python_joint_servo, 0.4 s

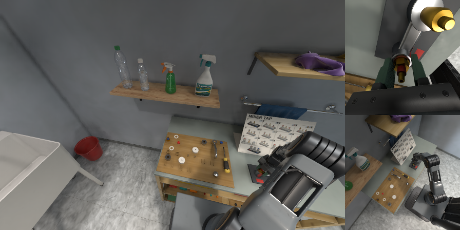R joints 39 49 97 0 35 17, 429 -301 72, -1 1 -100, -83 -55 0, 34. Torso joints 554. Base. Camera 21 184 808, 72 16 -68, 21 -98 0
arm.servo_j([0.685, 0.849, 1.696, 0.004, 0.606, 0.295])
arm.gripper.move(0.034)
torso.move(0.554)
base.move(0.000, 0.000, 0.000)

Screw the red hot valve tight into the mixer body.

arm.servo_j([0.683, 0.848, 1.698, -0.004, 0.603, -0.199])
arm.gripper.move(0.013)
